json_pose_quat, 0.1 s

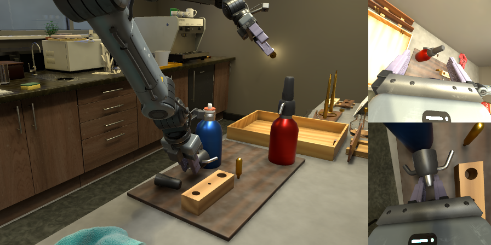R 262 -55 55, 30 40 -87, 79 -61 -1, 24. L 550 231 374, 43 -65 -62, -48 -75 45, 94. Base. Camera 181 -857 432, 7 95 -29, 100 -8 0
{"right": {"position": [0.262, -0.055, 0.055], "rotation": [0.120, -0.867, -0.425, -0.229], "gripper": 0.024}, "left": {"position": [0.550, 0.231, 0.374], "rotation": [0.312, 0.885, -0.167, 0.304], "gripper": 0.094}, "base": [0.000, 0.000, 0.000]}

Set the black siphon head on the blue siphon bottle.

{"right": {"position": [0.258, -0.055, 0.084], "rotation": [0.154, -0.885, -0.371, -0.236], "gripper": 0.000}, "left": {"position": [0.522, 0.222, 0.347], "rotation": [0.362, 0.891, -0.087, 0.262]}}
